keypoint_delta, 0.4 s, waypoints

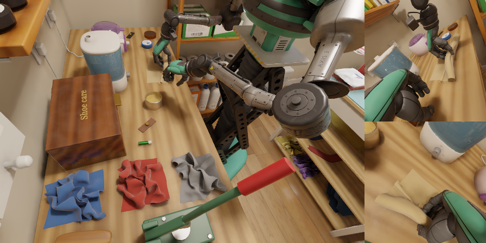R -32 570 846, 38 92 9, -90 39 -19, 17, tips 16 33 123, 21 65 125, 4 65 124, -12 64 122, -28 62 109. L 19 512 640, -18 97 16, 72 24 -65, 24, tips 15 -27 125, 21 -67 126, 4 -67 125, -13 -67 122, -27 -69 109. Base. Camera 614, 7 78 63, 100 -10 0

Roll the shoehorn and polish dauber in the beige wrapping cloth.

R480505495538465514571464520t500512496i500492498m500498499r500497499l500501500 L500500500497499503503501497t500500500i501500499m500500500r500500500l500500500 B500500500
